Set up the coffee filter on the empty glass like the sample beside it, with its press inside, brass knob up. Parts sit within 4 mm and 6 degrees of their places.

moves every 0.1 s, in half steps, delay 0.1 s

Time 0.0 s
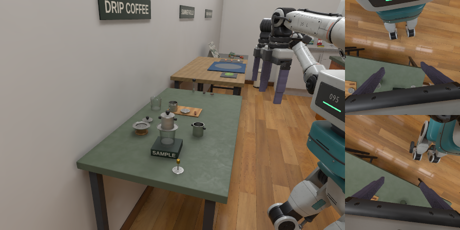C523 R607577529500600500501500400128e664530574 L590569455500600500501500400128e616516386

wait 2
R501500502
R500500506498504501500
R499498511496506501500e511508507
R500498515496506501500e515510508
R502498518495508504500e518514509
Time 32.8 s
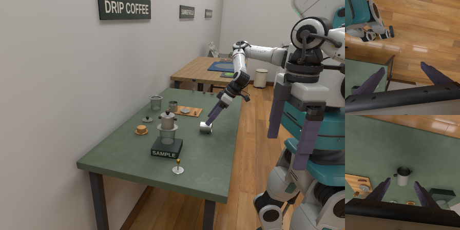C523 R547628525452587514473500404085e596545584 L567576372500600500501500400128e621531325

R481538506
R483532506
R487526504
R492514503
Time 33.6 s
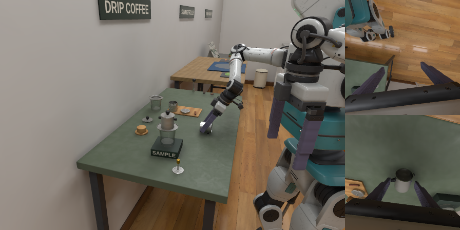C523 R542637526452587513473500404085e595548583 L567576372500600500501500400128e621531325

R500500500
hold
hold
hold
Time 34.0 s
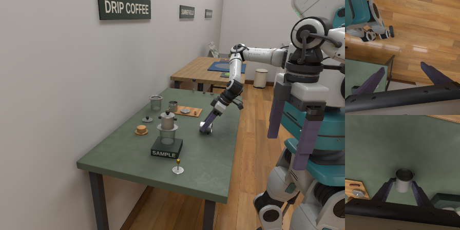C523 R542637526452587513472500404057e594548583 L567576372500600500501500400128e621531325

hold
hold
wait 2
R500484500500498500500
R500470500499500498500
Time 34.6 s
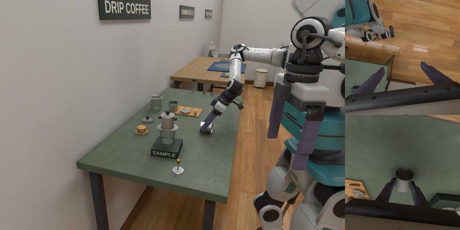C523 R542635526452587513473500404054e595548583 L567576372500600500501500400128e621531325

R502468499492506490500
R504476499484512484500
R505480496479514480500
R507482496478516478500
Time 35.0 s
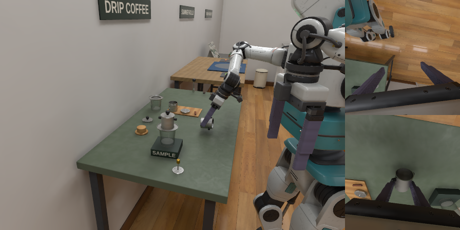C523 R543630526460591509467495406054e597545585 L567576372500600500501500400128e621531325

R507482496478516478500
R507484496476516478500
R505486496476516478500
R503488497477516476500
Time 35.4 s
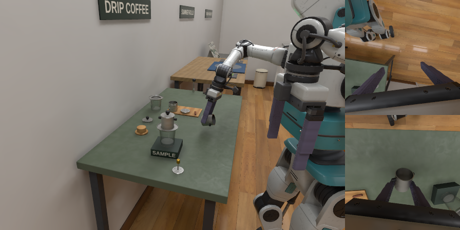C523 R544626525478597494453484413054e602543588 L567576372500600500501500400128e621531325

R501490497477516476500
R502492499476516478500
R503496501476516478500
R501498502478516478500
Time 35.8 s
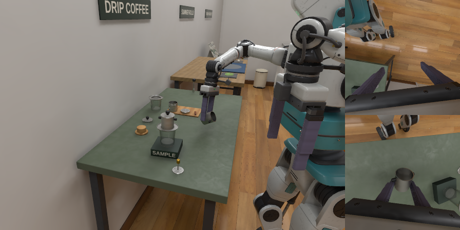C523 R545624525494597478439479423054e603543589 L567576372500600500501500400128e621531325

R497500503478516478500e494498496
R497504503478516478500
R496504506478516478500
R496506506478516478500
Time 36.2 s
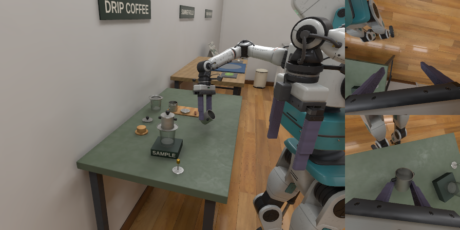C523 R544625525507592462427479435054e602544588 L567576372500600500501500400128e621531325

R496506506476516478500
R496508506476516478500
R495508504478518478500
R494508502478516478500
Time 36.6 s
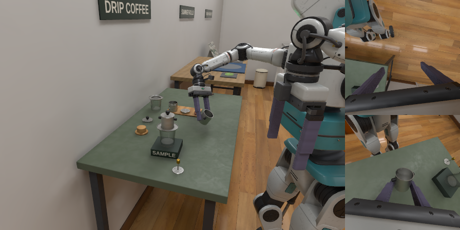C523 R543626526516582445416482449054e600548587 L567576372500600500501500400128e621531325

R496508501478516478500
R500510500478516478500
R501512496476516478500
R501512496476516478500
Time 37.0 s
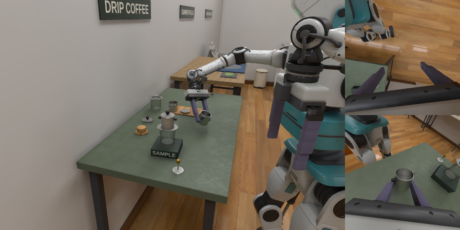C523 R542629526521568429408489462054e597554584 L567576372500600500501500400128e621531325

R501514496478516478500
R501514496478516478500
R501516496484512482500
R499520498490508489500
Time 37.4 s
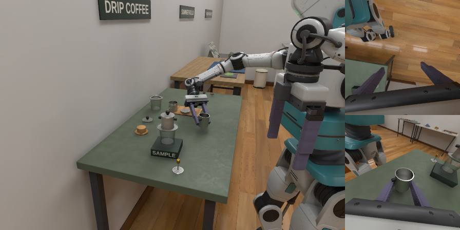C523 R542631526522553418404498473054e594559582 L567576372500600500501500400128e621531325

R499526498
R500528500
R500518500
hold
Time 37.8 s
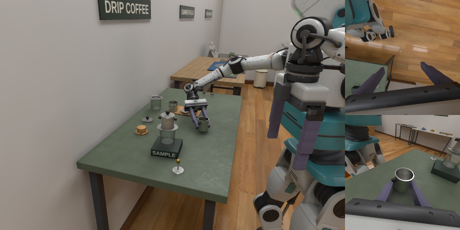C523 R542637525522550416403500475054e592565579 L567576372500600500501500400128e621531325

hold
hold
hold
R500504500
R500508500
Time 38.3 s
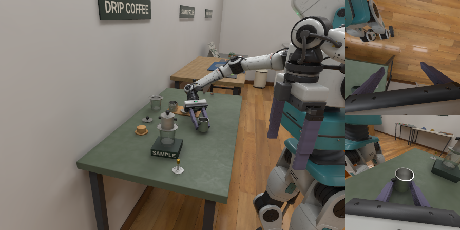C523 R542637525522550416403500475054e592565579 L567576372500600500501500400128e621531325

R502512499
R500512500
R500508500
hold
